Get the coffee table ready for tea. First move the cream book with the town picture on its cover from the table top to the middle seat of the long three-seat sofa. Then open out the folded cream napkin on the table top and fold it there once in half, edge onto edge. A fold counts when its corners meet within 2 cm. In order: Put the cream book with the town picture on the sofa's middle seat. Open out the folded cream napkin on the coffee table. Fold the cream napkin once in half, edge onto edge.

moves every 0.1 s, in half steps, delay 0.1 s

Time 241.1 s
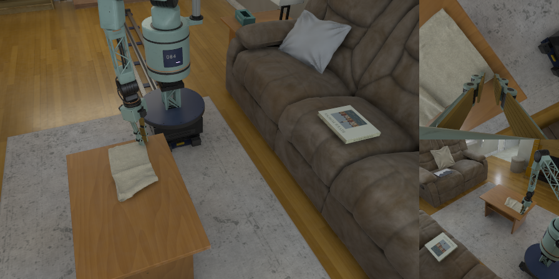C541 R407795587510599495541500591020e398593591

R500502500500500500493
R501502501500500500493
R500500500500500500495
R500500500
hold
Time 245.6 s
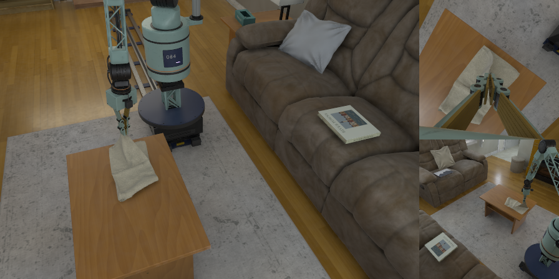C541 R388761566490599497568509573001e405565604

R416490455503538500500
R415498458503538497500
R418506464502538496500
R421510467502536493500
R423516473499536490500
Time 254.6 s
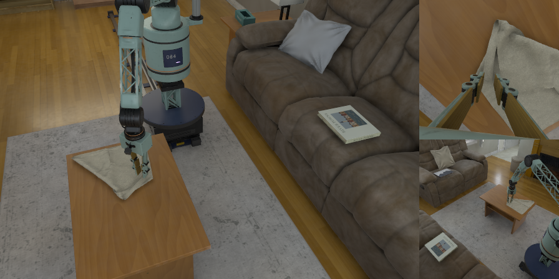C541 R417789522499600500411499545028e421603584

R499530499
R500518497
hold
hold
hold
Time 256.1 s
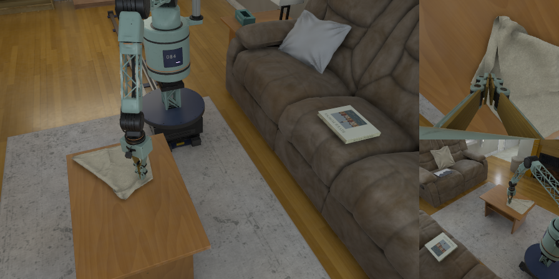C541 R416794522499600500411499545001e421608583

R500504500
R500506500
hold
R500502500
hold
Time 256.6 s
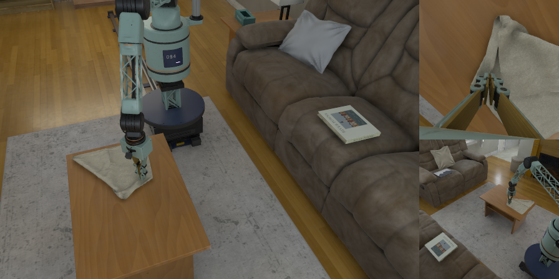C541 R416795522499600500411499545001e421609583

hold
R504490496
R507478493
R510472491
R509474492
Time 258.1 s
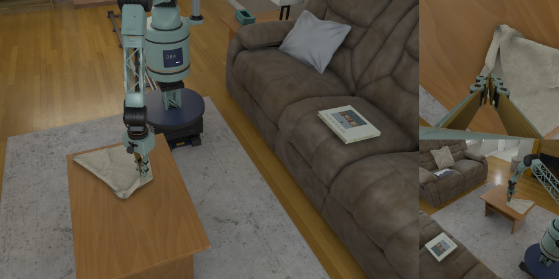C541 R419787519496600494414500551001e424602584

R521490475474522502500
R524498476475522496500
R524504476475522490500
R521508475478522485500
R521512478480522481500
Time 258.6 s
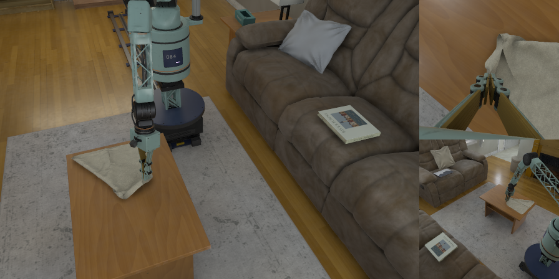C541 R424786513496596474426515566001e429597586

R516516479481522477500
R515520486484522474500
R515522489487520471500
R513522488489518470500
R509524492491518470500
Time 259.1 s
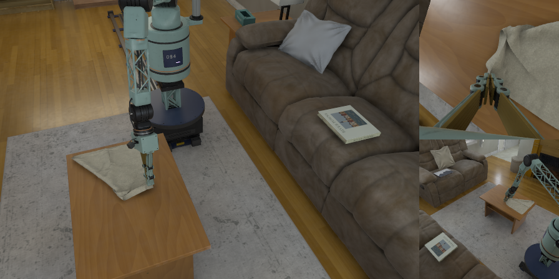C541 R429790508508592461445537575001e425602584

R506524495493516471500
R503518497495512477500
R499510499496508484500
R497504500499504490500
R499504501
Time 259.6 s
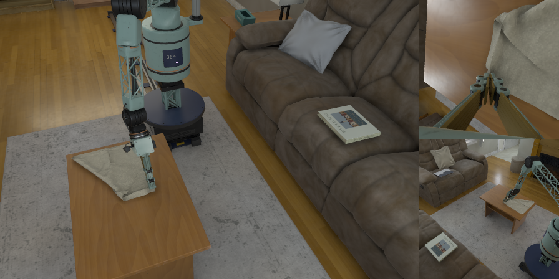C541 R430794507520587455462549578001e417609583

hold
hold
hold
R500496500500500500523
R500494500
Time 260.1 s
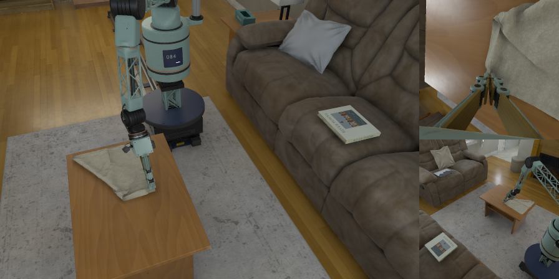C541 R430794507521587455463550578001e416609583

R500490500
R500490500
R497480506
R494470511500502500500
R489462521503506500500
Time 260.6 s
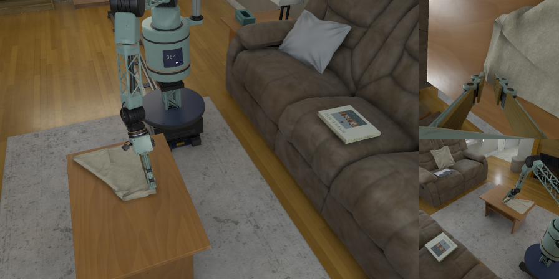C541 R430791508521587455463550578024e416607584

R485464525506514500500
R482476528510524499500
R482486525514532501500
R482496528517534501500
R482494528517536501500
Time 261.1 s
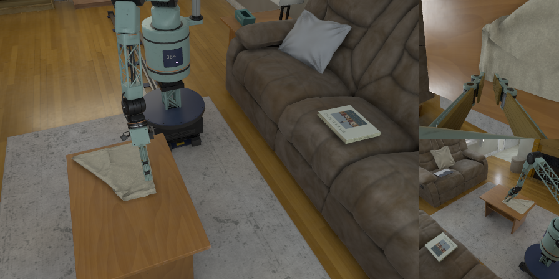C541 R425784514514590458479544587024e417597587

R478494529517536501500
R478494529517536501500
R478494529517538501500
R480494529517538501500
R480492529515536502500
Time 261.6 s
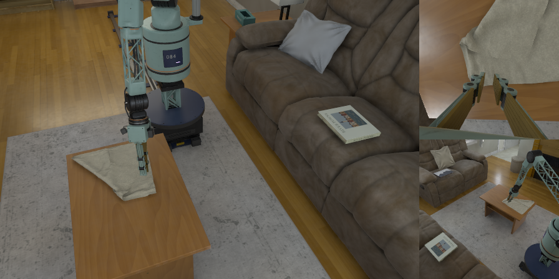C541 R420782521503595468509532594025e420592588

R479494527518536502500
R479494525518536502500
R482498522517536501500
R484498521517536501500
R485500522517536501500
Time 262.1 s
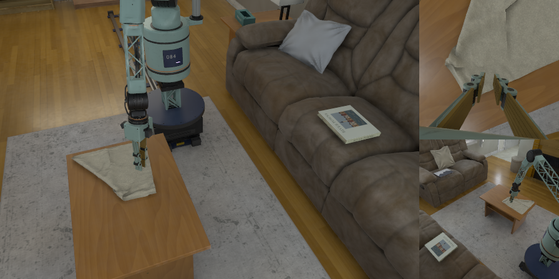C541 R415781528495598482539519590025e422589589

R482502522515536502500
R479506527517536501500
R479510530516534499500
R479512530516534499500
R480516529514534501500
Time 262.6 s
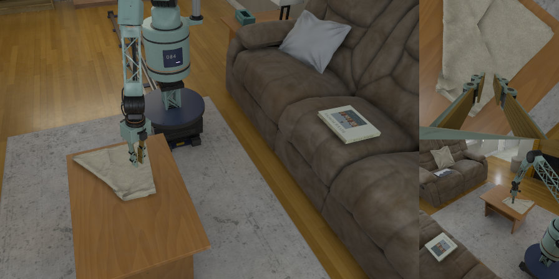C541 R410783535492600498566507575024e421592588

R482516525514534501500
R486514521511526500500
R490508512508516500500
R495504507504508502500
hold
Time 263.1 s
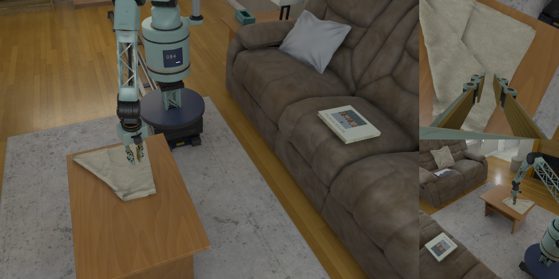C541 R407786541493599510581500558024e418597587

hold
hold
R499510499
R496522498500498500500
R493534498
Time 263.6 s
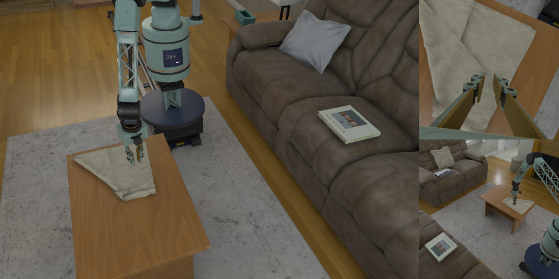C541 R406787540492599510582501558025e418598586

R493538498500498500500
R494534500
R497524500
R500512500
hold
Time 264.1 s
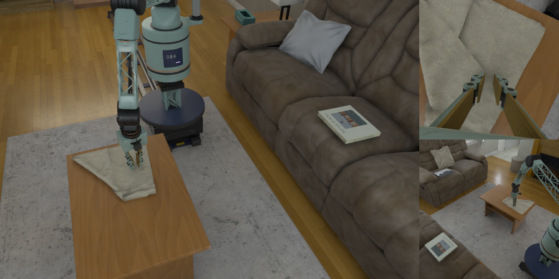C541 R405795540492599510581500559024e417605584

hold
hold
hold
hold
R500504500500500500490
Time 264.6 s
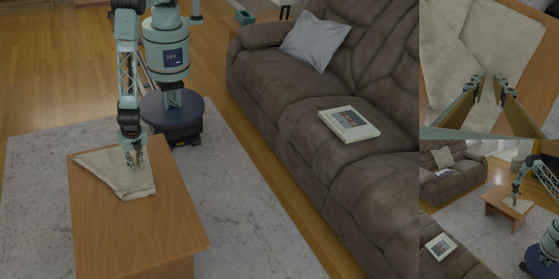C541 R405795540492599510581501559024e417605584

R500502500500500500490
R500502500500500500490
R500502500500500500493
R500502500500500500493
R500500500
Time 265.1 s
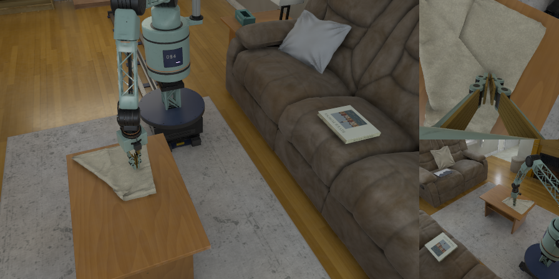C541 R405795540492599510581501559002e417605584

R500498500500500500495
hold
hold
hold
hold
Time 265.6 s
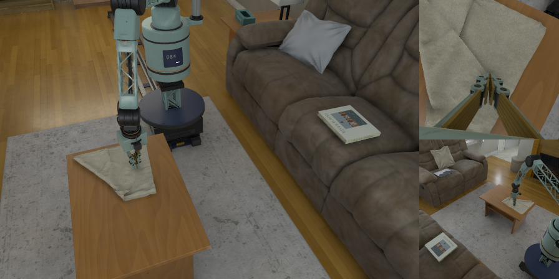C541 R405795540492599510581501559000e417605584

hold
hold
hold
R500488500
R500476500
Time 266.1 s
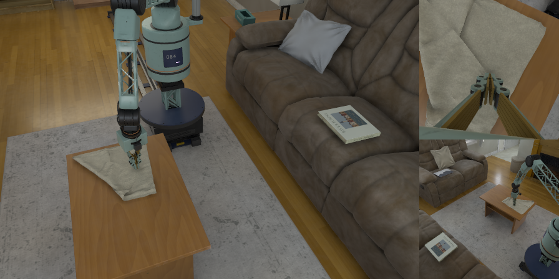C541 R405795540492599510581501559000e417605584

R500468500
R501472501
R500482500
R500492500
hold
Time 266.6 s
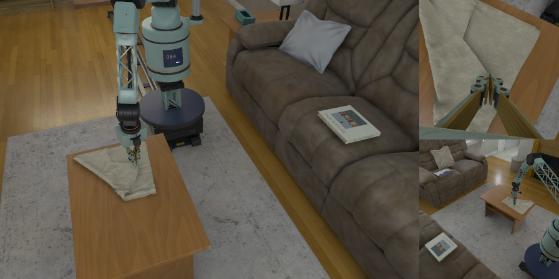C541 R405788540492599509581501559000e417599586

hold
hold
R499484499500498500500
R497464494
R487438482497494500500
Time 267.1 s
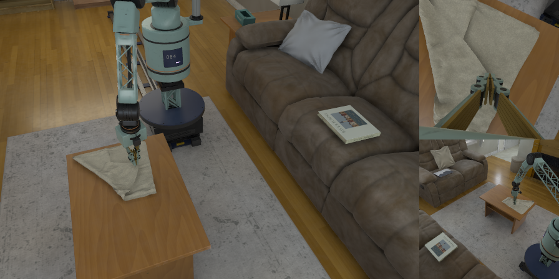C541 R405787540492599509580501559000e417599586

R474426469497490500500
R458422452497486500500
R449432438496486501500
R441448430494486500500
R435460424494486500500
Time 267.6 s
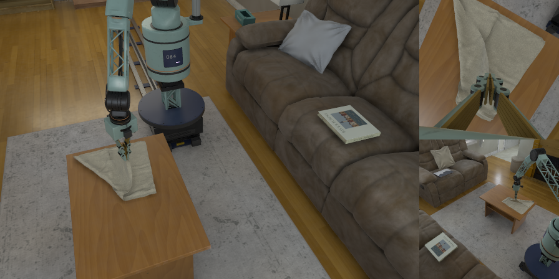C541 R396769529491599505574503567000e413588591

R430474418493486501500
R430484418491486502500
R430494418491486502500
R428504416491486502500
R428514416491486502500
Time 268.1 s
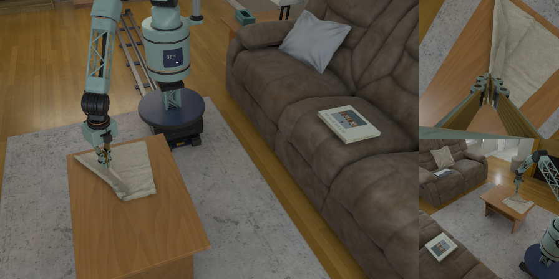C541 R378763509491600500565506576000e403593590

R431524416490484501500
R431532419489484502500
R434540422489486502500
R437552425489486502500
R438562427489486502500
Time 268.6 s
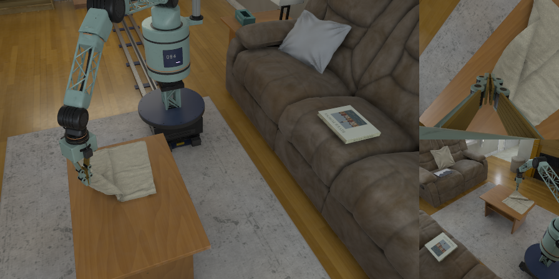C541 R361770488492600494555509583000e393614586

R446572435489486502500
R453576440487486504500
R462578450487488504500
R472572458489488502500
R482560468491492502500
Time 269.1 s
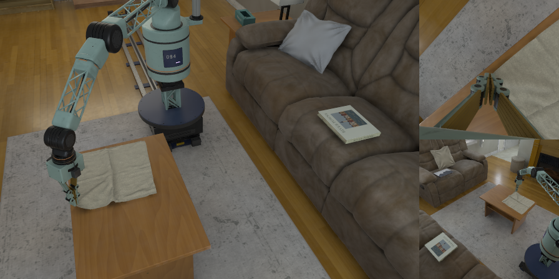C541 R349787474493599488545513589000e385646584

R488546478491494502500
R493526487
hold
hold
hold
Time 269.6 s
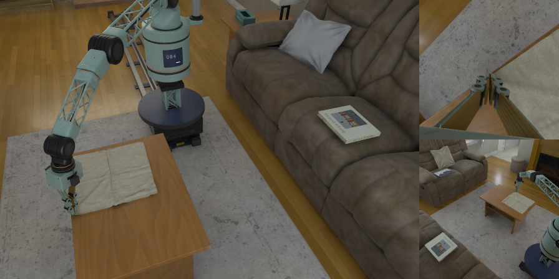C541 R347794470493598484541517590000e384660584

hold
hold
R501500499500500500524
R501498499
R500496500
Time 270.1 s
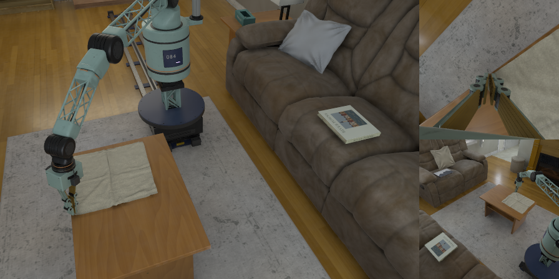C541 R347795470492598484541518589008e384658584

R500492500
R501482501
R501468504
R498456515500494500500
R493460531503488500500
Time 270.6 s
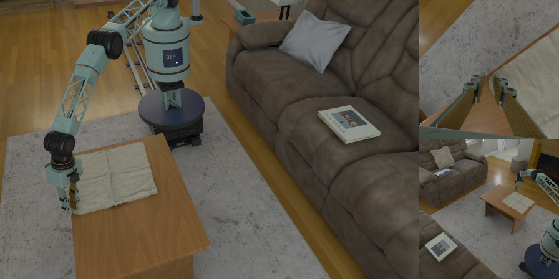C541 R347790470492598483541518589024e384653584

R485474549506478500500
R479486560506468500500
R474494570506462500500
R474494573507462502500
R474496573508462500500
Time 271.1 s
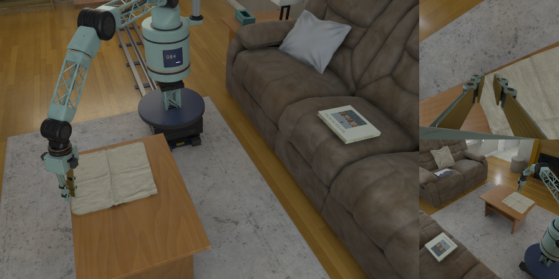C541 R342785484495599484517517597024e379633587

R474496573508462500500
R473494571508462500500
R474494570508462500500
R474496570508462500500
R476496571508462500500
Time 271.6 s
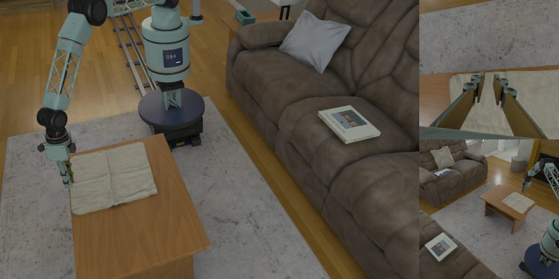C541 R336784503498599487483512598024e371619592

R474494573508464500500
R474494573508464500500
R474496573507462502500
R473496571507462502500
R473494571508462503500
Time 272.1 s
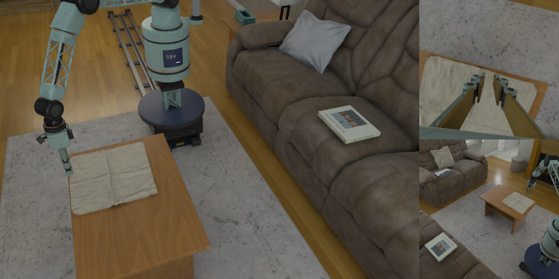C541 R329782521500600490451508587024e364609598

R474496570510462502500
R476496568508462500500
R477496564507462502500
R479500554507464502500
R482506549507466502500
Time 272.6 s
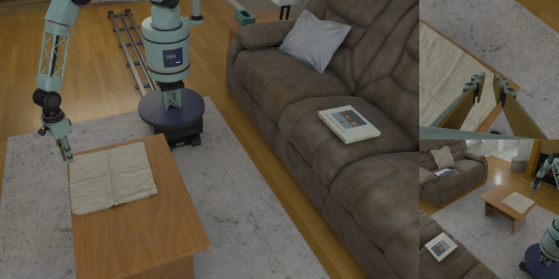C541 R323781539500600495424504565024e357602603

R479516557507466502500
R476524568507466502500
R479526557506474500500
R489518535504484502500
R497508514
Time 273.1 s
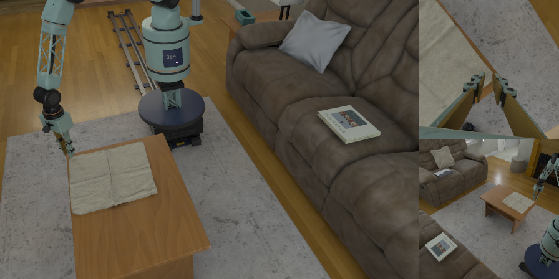C541 R318786553501600499409501542024e351601607

hold
hold
R499500499
hold
hold
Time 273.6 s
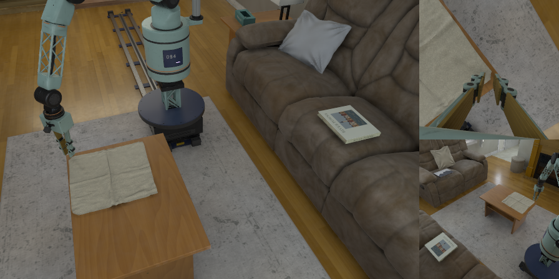C541 R318787554500600500409500541024e351602607

R500510500500498500500
R499520501
R499530501
R497530500
R497530500
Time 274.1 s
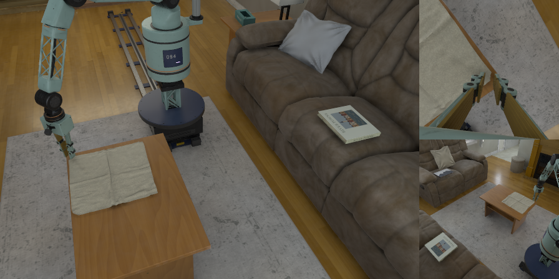C541 R318791554500600500408500540024e350605607

R497524500
R499514501
hold
R500500500
hold
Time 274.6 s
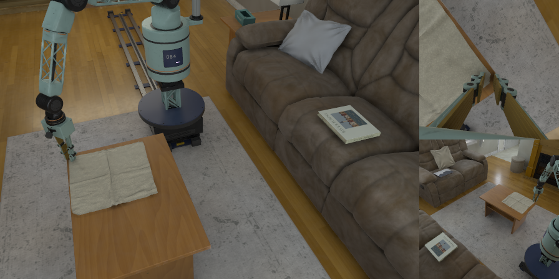C541 R317795554500600500408500540024e349609606

R500500500500500500476
hold
hold
hold
hold
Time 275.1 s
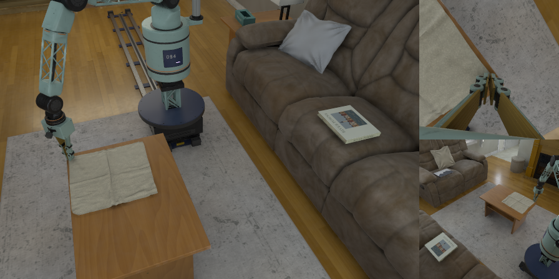C541 R317795554500600500408500540001e349609606

hold
hold
hold
hold
R500502500
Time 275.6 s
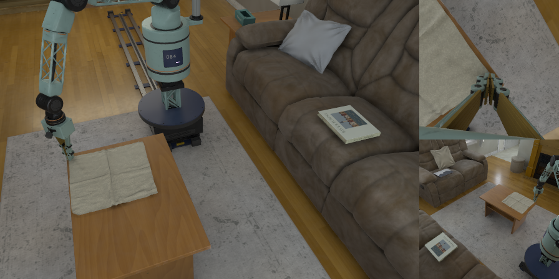C541 R317795554500600500408500540000e349609606

R500504500
R500504500
R500502500
R500502500
hold
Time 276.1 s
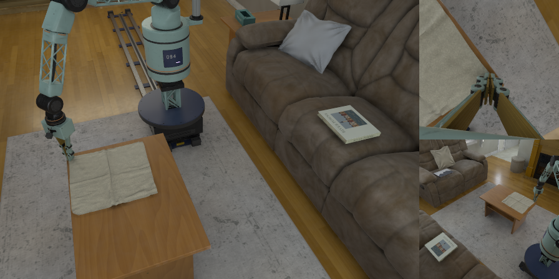C541 R317796554500600500408500540000e349610606

hold
R504490499
R510478499
R511470498
R510472499
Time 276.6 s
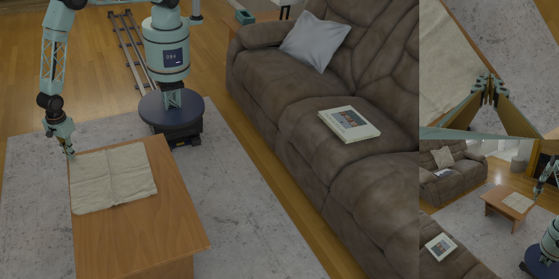C541 R318793554499600500408500540000e350608606

R506482500
R503492500
hold
hold
hold
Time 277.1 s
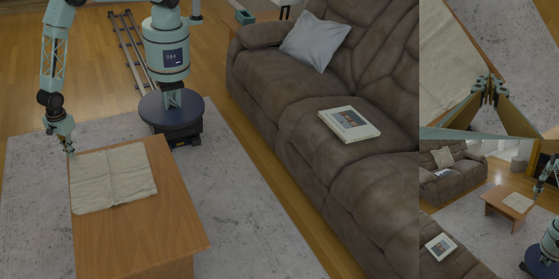C541 R319790554500600500408500540000e351604606

hold
hold
hold
hold
hold
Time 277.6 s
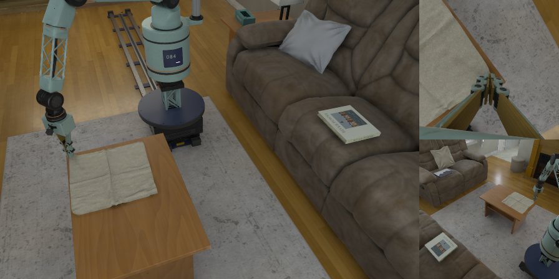C541 R319790554500600500408500540000e351604606

hold
hold
hold
hold
hold
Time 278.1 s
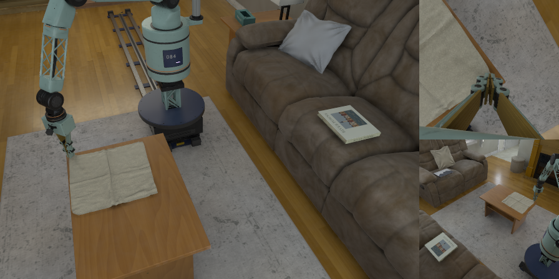C541 R319790554500600500408500540000e351604606

hold
hold
hold
hold
hold
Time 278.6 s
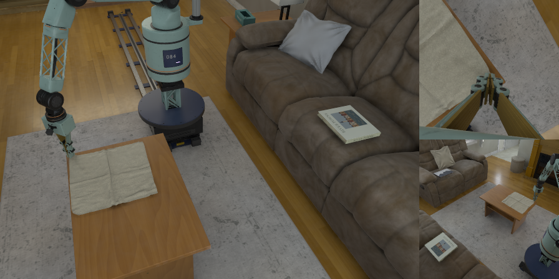C541 R319790554500600500408500540000e351604606

hold
hold
hold
hold
hold
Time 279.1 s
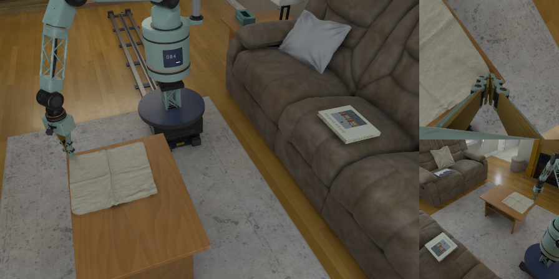C541 R319790554500600500408500540000e351604606

hold
hold
hold
hold
hold
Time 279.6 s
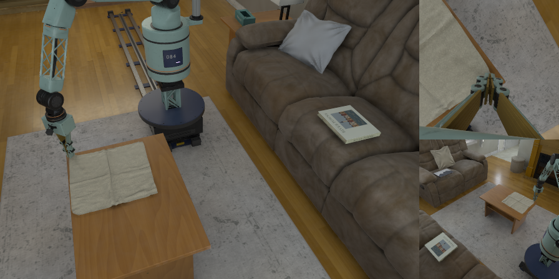C541 R319790554500600500408500540000e351604606

hold
hold
hold
hold
hold
